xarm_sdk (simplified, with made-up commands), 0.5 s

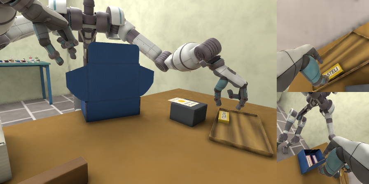R 731 -156 257, -6 34 -94, -70 66 28, 23, tips 21 28 153, 22 88 155, 9 55 93. L 888 477 78, -10 12 -99, -79 -61 0, 33, tips 21 -21 153, 22 -95 155, 9 -55 93. Base. Camera 1323 -150 276, -89 40 -24, 40 92 4
right.set_servo_cartesian([730.5, -156.3, 257.2, 163.5, 11.2, -136.9])
right.set_gripper_position(167)
right.move_thumb(21.4, 27.8, 152.9)
right.move_index(22.1, 88.3, 154.9)
right.move_middle(9.0, 54.9, 93.2)
left.set_servo_cartesian([888.2, 477.4, 77.6, 179.7, 9.0, -52.7])
left.set_gripper_position(239)
left.move_thumb(21.1, -20.8, 153.2)
left.move_index(21.6, -94.9, 154.6)
left.move_middle(8.7, -54.5, 93.0)
base.move(0.0, 0.0, 0.0)

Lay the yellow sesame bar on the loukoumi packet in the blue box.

right.set_servo_cartesian([730.3, -156.4, 257.4, 163.4, 11.2, -136.9])
right.set_gripper_position(165)
right.move_thumb(21.2, 28.0, 153.0)
right.move_index(22.0, 87.7, 154.9)
right.move_middle(8.9, 54.9, 93.3)
left.set_servo_cartesian([889.2, 476.8, 36.4, 180.0, 8.9, -52.7])
left.set_gripper_position(238)
left.move_thumb(21.1, -20.5, 153.2)
left.move_index(21.4, -95.2, 154.6)
left.move_middle(8.7, -54.7, 93.3)
base.move(0.0, -0.1, 0.0)
